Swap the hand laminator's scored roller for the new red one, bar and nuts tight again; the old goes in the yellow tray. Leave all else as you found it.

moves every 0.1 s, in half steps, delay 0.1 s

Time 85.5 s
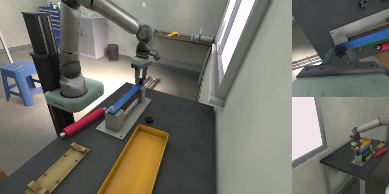C533 R504589424500600500440500420047e421501445

R500500500500518500500
R500502500500552500500
R500502500500582500500
R500502500500598500500
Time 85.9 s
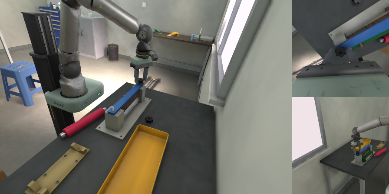C533 R504589424500600500416500446047e421501446

R498500501500606500500
R500500500500610500500
R500500500500610500500
R500502500500610500500
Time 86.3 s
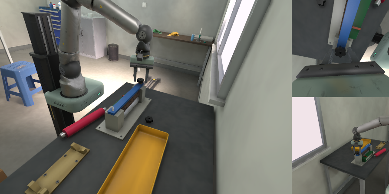C533 R504589424500600500403500525047e422501447

R500502500500610500500
R500500500500608500500
R500500500500610500500
R500500500500610500500
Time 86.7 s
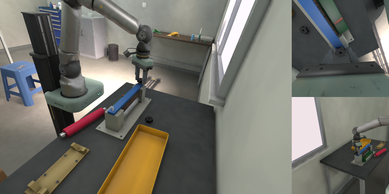C533 R504589424500600500445500583047e422501448

R500500500500610500500
R500500500500610500500
R500500500500608500500
R500500500500608500500
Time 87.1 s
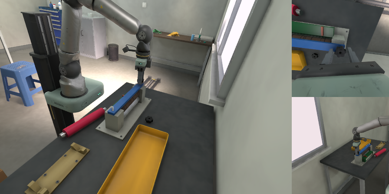C533 R504589424500600500535500594047e422501449

R500500500500610500500
R500500500500610500500
R500500500500610500500
R500500500500610500500
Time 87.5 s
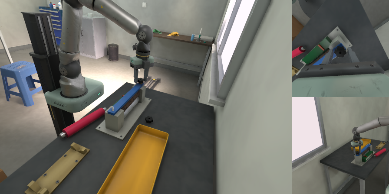C533 R504589424500600500593500536047e423501450

R500500500499608498500
R500500500499608498500
R500500500500610500500
R500500500500610500500
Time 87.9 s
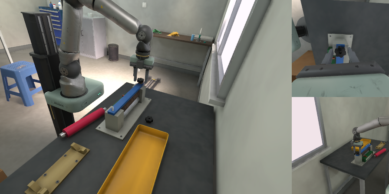C533 R504589424500600500594500465047e423501450

R500500500500604500500
R500500500500592500500
R500500500500566500500
R500500500500530500500
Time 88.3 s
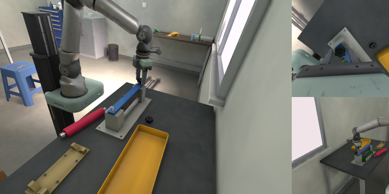C533 R504589424500600500542500409047e423501451

hold
hold
R500500500499500498460
R500500500499500498460
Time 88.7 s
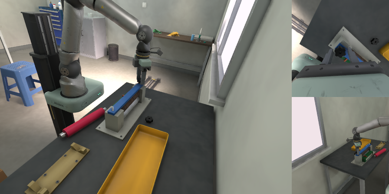C533 R504589424500600500539500408045e423501451

R500500500500498500460
R500500500500498500490
R500500500500480500490
R500500500501442502490
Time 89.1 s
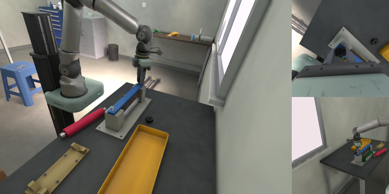C533 R504589424500600500541500409035e423501451

R500498500500414500500
R500498500500400500500
R500498500500394500500
R500498500500392500500
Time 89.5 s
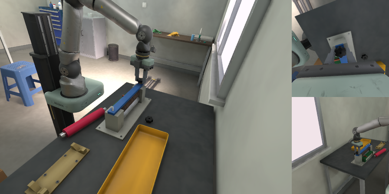C533 R504589424500600500593500463035e422501450

R500498500500392500500
R500498500500392500500
R500498500498392501500
R500498500498392501500
